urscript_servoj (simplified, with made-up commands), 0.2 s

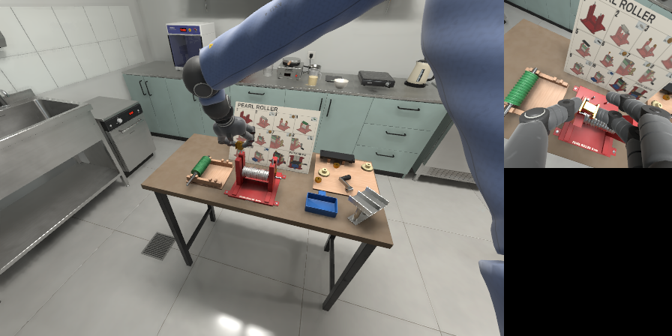R joints 124 3 -121 104 -69 -7 -87, 826 79 223, 57 -15 -81, 2 -98 19, 30, tips 0 -21 177, 15 40 178, -15 22 175. Torso joints 683. Base. Head 2 39. Camera 143 1 649, 77 3 -63, 4 -100 0
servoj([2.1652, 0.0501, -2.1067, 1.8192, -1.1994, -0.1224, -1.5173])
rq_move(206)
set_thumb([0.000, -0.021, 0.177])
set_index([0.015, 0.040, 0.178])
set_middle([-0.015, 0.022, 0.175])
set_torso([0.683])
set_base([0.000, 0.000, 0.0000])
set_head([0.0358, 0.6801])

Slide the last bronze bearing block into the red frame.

servoj([2.1666, 0.0412, -2.1101, 1.8148, -1.2041, -0.1194, -1.5288])
rq_move(230)
set_thumb([0.000, -0.002, 0.169])
set_index([0.015, 0.041, 0.178])
set_middle([-0.015, 0.001, 0.166])
set_base([0.000, 0.000, 0.0002])
